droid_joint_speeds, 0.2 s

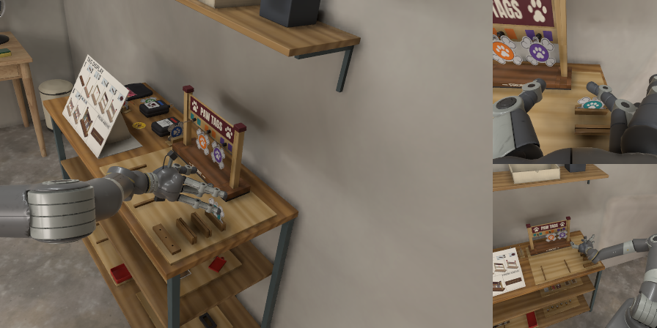R joints 75 75 62 115 23 -66 44, 726 -307 157, 86 -41 -31, -43 -90 0, 76, tips 0 -67 176, 30 126 155, 0 32 178, -30 124 158. Torso joints 828. Base. Camera -145 -842 937, 75 34 -57, 47 -88 10

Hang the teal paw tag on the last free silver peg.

[0.35, 0.05, -0.22, 0.17, -0.38, 0.20, 0.05, 0.50, 0.000, 0.000, 0.000, 0.000, 0.000, 0.000, 0.000, 0.000, 0.000, 0.000, 0.000, 0.000, 0.000, 0.000, 0.000, 0.00]
